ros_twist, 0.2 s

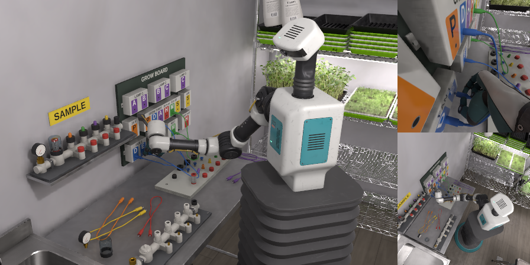R 422 -590 107, 49 -26 -83, -71 -67 -21, 0, tips 16 35 106, 19 56 108, 6 45 62, -10 44 56, -22 42 51. Base. Camera 602 1132 975, -22 -89 -40, -97 24 0

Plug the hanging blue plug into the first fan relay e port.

twist: {linear: {x: 0.000, y: -0.002, z: 0.003}, angular: {x: 0.00, y: 0.00, z: 0.00}}
gripper: {position: 0.000}
thumb: {thumb_x: 0.000, thumb_y: 0.006, thumb_z: 0.002}
index: {index_x: 0.005, index_y: -0.009, index_z: -0.007}
middle: {middle_x: 0.000, middle_y: 0.000, middle_z: 0.000}
ring: {ring_x: 0.000, ring_y: 0.000, ring_z: 0.000}
little: {little_x: 0.000, little_y: 0.000, little_z: 0.000}
cmd_vel: {linear: {x: 0.000, y: 0.000}, angular: {z: 0.00}}
